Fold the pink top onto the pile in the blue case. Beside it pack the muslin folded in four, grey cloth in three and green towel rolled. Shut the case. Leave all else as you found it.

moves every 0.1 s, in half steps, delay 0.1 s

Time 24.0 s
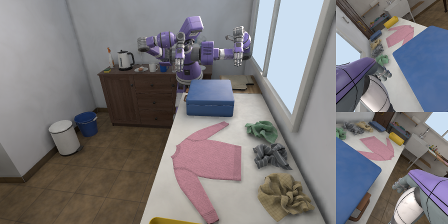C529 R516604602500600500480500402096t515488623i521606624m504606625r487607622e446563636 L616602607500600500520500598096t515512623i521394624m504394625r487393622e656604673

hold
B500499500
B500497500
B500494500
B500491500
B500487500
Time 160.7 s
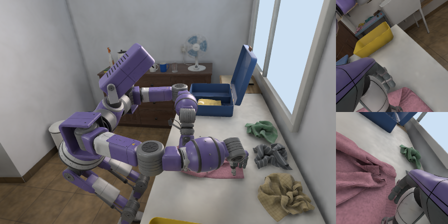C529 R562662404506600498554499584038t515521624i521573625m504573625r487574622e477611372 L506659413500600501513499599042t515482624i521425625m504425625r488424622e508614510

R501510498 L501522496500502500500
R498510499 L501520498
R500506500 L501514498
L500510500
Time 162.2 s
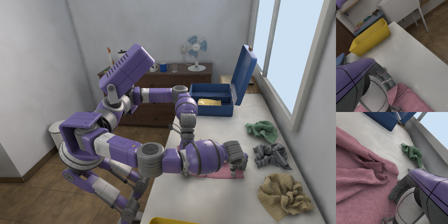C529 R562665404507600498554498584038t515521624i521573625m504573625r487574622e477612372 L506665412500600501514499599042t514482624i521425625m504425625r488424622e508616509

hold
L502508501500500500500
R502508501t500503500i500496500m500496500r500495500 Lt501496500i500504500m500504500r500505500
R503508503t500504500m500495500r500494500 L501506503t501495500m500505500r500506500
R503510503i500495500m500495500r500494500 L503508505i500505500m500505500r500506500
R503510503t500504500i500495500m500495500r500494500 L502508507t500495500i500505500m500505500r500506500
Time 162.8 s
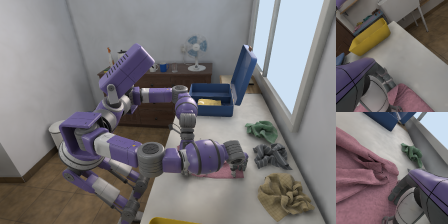C529 R563665404507600498554498584031t515523624i521569625m504569625r487568622e477612373 L506665413501600501514499599035t515480624i521429625m504430625r488430622e508616510

R503508505i500495500m500495500r500494500 L502508507i500505500m500505500r500506500
R505510506t500504500i500495500m500495500r500494500 Lt500496500i500505500m500505500r500506500
R505510506t500504500i500495500m500495500r500494500 L503508505t500496500i500505500m500505500r500506499
R505510506t500504500i500495500m500495500r500494499 L502508507t500496500i500505500m500505500r500506499
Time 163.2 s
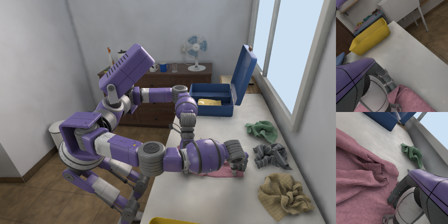C529 R564665405507600498554498584022t515526624i521563625m504562625r487560622e478613374 L506665414501600501513499599025t515476624i521435625m504436625r488437622e508616511

R505510504t500505500i500495500m500495500r500494499 L502508507t500496500i500505500m500505500r500506500
R503510503t500505500i500495500m500495500r500494500 L500508506t500496500i500505500m500505500r500505500
R503510505t500505500i500495500m500495500r500495500 L501508504t500496500i500505500m500505500r500505500
R505510506t500505500i500495500m500495500r500495500 L503508505t500496500i500505500m500505500r500506500
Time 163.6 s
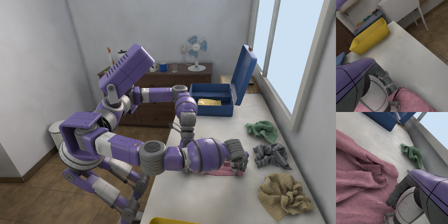C529 R564665406507600498554498584011t515530624i521557625m504556626r487553622e478613375 L506665415501600501513499599015t514471624i521441626m504442625r487444622e508616512

R505510506t500506500i500495500m500494500r500494500 L502508507t501495500i500506500m500505500r500505500
R503510505t500506500i500495500m500494500 L502508507t500495500i500506500m500506500r500506500
R503510503t500506500i500495500m500494500 L502508507t500495500i500506499m500506499r500506500
Rt500507499i500495499m500495499 L502510507t500495500i500507499m500506499
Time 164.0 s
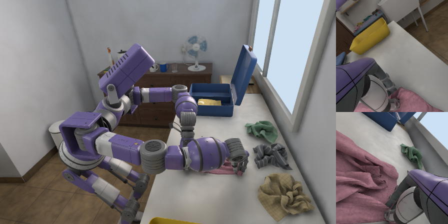C529 R565665407507600498554498584001t515534625i521551626m504550626r487547622e479613377 L506665416501600501513499599003t515466624i521448626m504448626r487451622e507616513

Ri500498499m500498499 Lt500495500m500505500
R502510501t502521493i499490496m501494497 L501508504t500498500i500503499m500502499
Rt504533485i498482492m501490495 Lt502483495i499511496m501507497
Rt505539480i498478489m501488493 L501510503t504469487i498518492m501511494
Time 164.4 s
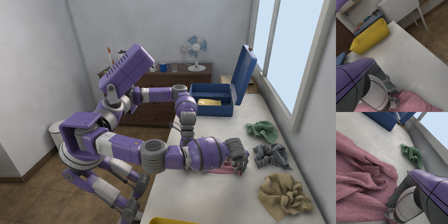C529 R565665407507600498554499584000t515536625i521550625m504548626r487547622e479613377 L506665416501600501514499599001t515465625i521449626m504449626r487453622e507616513

Lt505463481i497523489m501513493
Ri497478489 Lt505463481m502513493
Rm500490494 Lt505463481i498523488m501513493
hold
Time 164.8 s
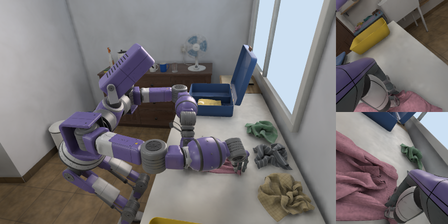C529 R565665407507600498554498584000t516537625i521550626m505547625r487547622e479613377 L507665416501600501514499599000t515464625i521449626m504450626r487453622e507616514

Li497524488m501514493
hold
hold
Lt505462481
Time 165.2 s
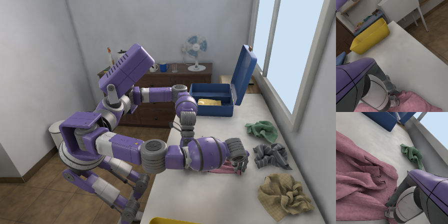C529 R565665407507600498554498584000t516537625i521550626m504546625r487547622e479613377 L507665416501600500514499599000t515464625i522449626m503451626r487453622e507616514

R499504502 L501504504
R501494504496498499500 L503490509497500501500
R501482509495498496500 L503478516493500502500
R502474513495498496500 L505470518491500501500
R502474513494498498500 L504470520493500502500
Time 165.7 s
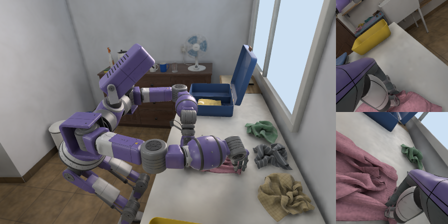C529 R565662409508600495553500585000t516538625i521551626m504546625r487547622e479611377 L507662419500600498514502599000t516464625i522449626m503451627r487453622e507616518

R502480515494498498500 L505476523493500502500
R503484516495498496500 L507482525493500502500
R503488518495498496500 L507486525493500502500
R502494520494498498500 L505492525493498502500
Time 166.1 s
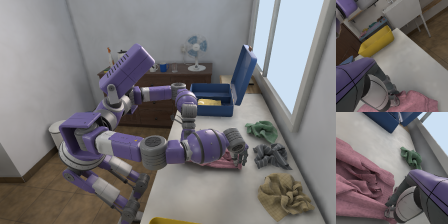C529 R566659411510599492552502585000t516538625i521551626m504546625r487547622e479608378 L508657423499600493514507599000t516463625i522449626m503451627r487453622e506616523

R503500518494500498500 L507500525494498500500
R502504515492500498500 L507508525494500500500e489504534
R502510513495498496500 L505512523493500502500e489508528
R502514513495498496500 L504518520493500502500m502513492
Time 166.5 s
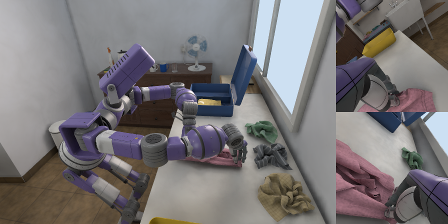C529 R566658415512598487552505585000t516538625i521551626m504546625r487547622e480607379 L510657428499599487513513598000t516463625i522449626m503451627r487453622e503618531

R501520511494498498500 L503522516493500502500
R501518509494498498500 L503520511
L502512507
hold
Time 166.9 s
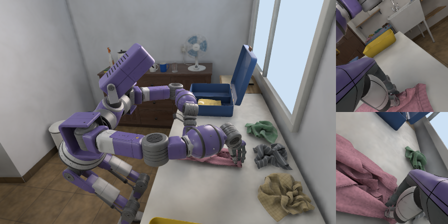C529 R567662417514598484550508586000t516538625i521551626m504546625r487547622e481608381 L510661431497599484513517598000t516463625i522449626m503451626r487453622e502621534

hold
L500500500498500499500
hold
L500500500500500500500
R499502496504500499500 L497502495506500500500
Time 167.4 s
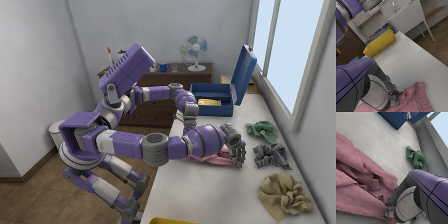C529 R567662417514598484550507586000t516538625i521551626m504546625r487547622e481608380 L510661431498598483513517598000t516463625i522449626m503451626r487453622e501621535

R497502491509500499500 L496504486513500500500
R497504484515498498500 L494504479520500498500
R496506480520498498500 L495502475525500495500
R495506482517498499500 L495504477523500495500
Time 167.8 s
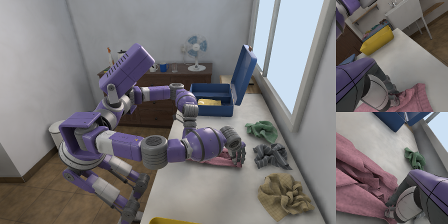C529 R566662415515599491550500587000t516538625i521551626m504546625r487547622e479611376 L510662429499600493513507599000t516463625i522449626m503451626r487453622e505617527

R496504486513498498500 L495504482518500497500
R498502493509498499500 L497502491511500497500
R499502496
hold
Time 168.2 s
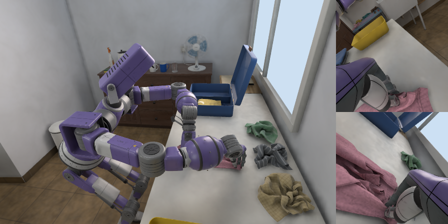C529 R565663413516599500549492587000t516538625i521551626m504546625r487547622e477614374 L509662426501600505513495599000t516463625i522449626m503451626r487453622e506615521

hold
R501500503 L499500502
R503500505t503531485i498482492m500494496r500503500 L501500504t503469485i497519491m501509494r500497500
R504500508t501512494i499498498m500507499r500508500 L502500507499500502500t501487494i499503497m500495498r500490500
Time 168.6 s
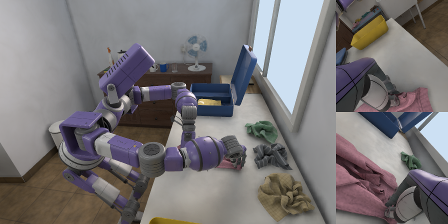C529 R565663413515599500549492587000t515538625i521551626m504546625r487547622e477614374 L509662426501600505513495599000t516463625i522449626m503451626r487453622e506615521

R504500508t500493499i500507498m500517500r500518501 L502500507t500506499i499487499m500484499r499479502
R504502508t500487500i500516500m500521501r500513500 L502500507t499511500i499484500m501486500r499487500
R504502508t500485501i500517499m500516501r501508499 L500500506t499514501i499484499m502486500r501492499
R504500508t500492501i500510500m500506500r501506499 L500500506t500508501i500493500m501494500r501496498
